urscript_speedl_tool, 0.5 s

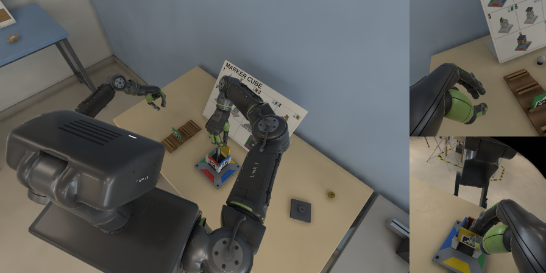R 67 746 453, 23 92 -30, -69 -6 -72, 0, tips 15 40 125, 24 55 125, 5 53 125, -10 43 56, -22 42 51. L -218 794 689, 31 92 -24, -71 6 -70, 13, tips 15 -33 124, 24 -61 126, 7 -61 125, -10 -40 66, -21 -39 59. Base. Camera 907, -1 84 55, 100 1 0

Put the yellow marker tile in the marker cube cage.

speedl(in_tool([-0.015, -0.003, 0.041, 0.01, 0.00, -0.02]), a=5) # right
rq_move(255) # right
set_thumb([0.000, 0.000, 0.000]) # right
set_index([0.000, 0.000, 0.000]) # right
set_middle([0.000, 0.000, 0.000]) # right
set_ring([0.000, 0.000, 0.000]) # right
set_little([0.000, 0.000, 0.000]) # right
speedl(in_tool([0.000, 0.000, 0.000, 0.00, 0.00, 0.00]), a=5) # left
rq_move(220) # left
set_thumb([0.000, 0.000, 0.000]) # left
set_index([0.000, 0.000, 0.000]) # left
set_middle([0.000, 0.000, 0.000]) # left
set_ring([0.000, 0.000, 0.000]) # left
set_little([0.000, 0.000, 0.000]) # left
set_base([0.000, 0.000, 0.000])
